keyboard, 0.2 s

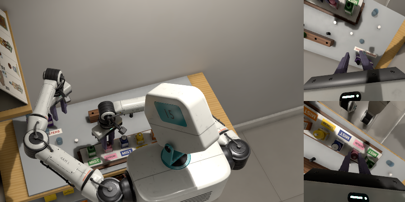R -86 1643 975, 0 100 0, -72 0 -69, 27. L -300 1568 1075, 0 100 0, -64 0 -77, 41. Base. Camera 1728, 5 80 60, 100 -7 0

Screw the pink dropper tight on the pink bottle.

R> e22 x10
